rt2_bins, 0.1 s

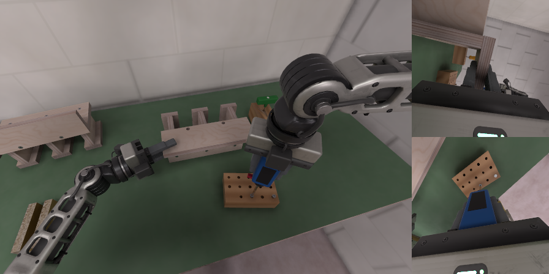R 306 -127 200, 1 0 -100, -34 -94 0, 42. L 415 98 139, 52 -86 0, -1 0 100, 18. Base. Head 0 50. Camera 116 1 535, 64 0 -77, 1 -100 0

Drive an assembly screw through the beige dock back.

0 128 128 132 128 128 128 181 128 128 128 128 128 128 255 128 128 128 128 128
